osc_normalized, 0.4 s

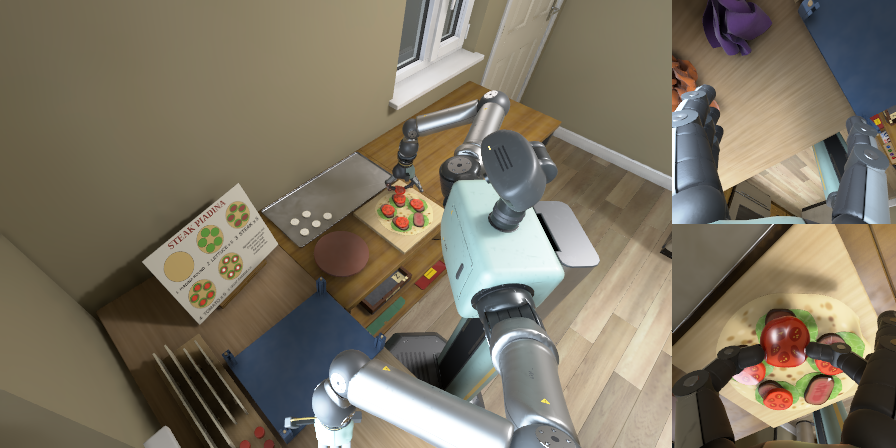R 143 -600 80, 1 -1 -100, -99 -13 -1, 38, tips 0 -28 130, 23 92 137, 0 28 131, -23 92 137. L 450 367 296, 0 0 -100, 0 -100 0, 126, tips 0 76 145, 23 -74 147, 0 -74 147, -23 -74 147. Base. Camera 457 542 1216, -2 -64 -77, -100 3 1

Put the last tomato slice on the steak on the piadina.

[-0.283, 0.504, -0.004, 0.007, 0.011, -0.451, 0.63, 0.000, 0.000, 0.000, 0.000, 0.000, 0.000, 0.000, 0.000, 0.000, 0.000, 0.000, 0.000, 0.001, 0.002, -0.001, 0.000, 0.000, 0.000, -1.00, 0.000, 0.000, 0.000, 0.000, 0.000, 0.000, 0.000, 0.000, 0.000, 0.000, 0.000, 0.000, 0.000, 0.000, 0.000]
